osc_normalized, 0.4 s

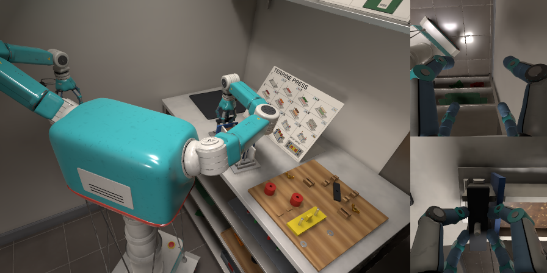R 551 -186 116, 3 0 -100, -100 3 -3, 36, tips 0 -26 122, 24 0 123, 0 23 123, -26 0 122. L 250 505 189, 0 0 -100, -7 100 0, 89, tips 0 51 123, 51 0 123, 0 -51 123, -51 0 123. Base. Camera -486 -428 831, 74 25 -62, 36 -93 6

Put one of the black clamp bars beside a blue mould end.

[0.000, 0.000, 0.000, 0.000, 0.000, 0.000, 0.28, 0.000, -0.066, 0.014, 0.070, 0.009, 0.014, 0.003, 0.069, 0.014, -0.078, 0.009, 0.017, 0.000, 0.000, 0.000, 0.000, 0.000, 0.000, -0.42, 0.000, 0.000, 0.000, 0.000, 0.000, 0.000, 0.000, 0.000, 0.000, 0.000, 0.000, 0.000, 0.000, 0.000, 0.000]
